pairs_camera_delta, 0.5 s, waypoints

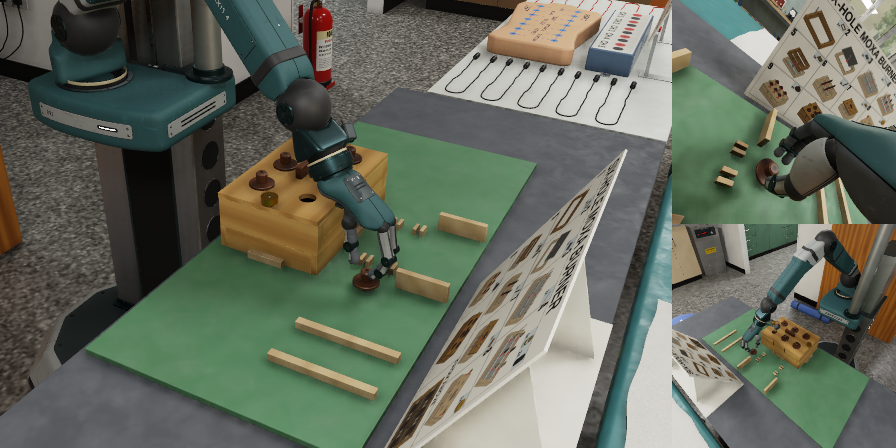R 43 54 1069, -3 85 53, 73 38 -56, 27, tips 15 26 125, 24 68 126, 6 68 126. Base. Camera 664, 3 -85 -53

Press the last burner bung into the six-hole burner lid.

position x=+0 y=+14 z=+7 rotation rx=-0.1 ry=+0.1 rz=-0.1 grip=-8 thumb thumb_x=+0 thumb_y=+7 thumb_z=+0 index index_x=+0 index_y=-6 index_z=+0 middle middle_x=+0 middle_y=-6 middle_z=+0 | base forward=+0 left=+0 turn_left=+0.0
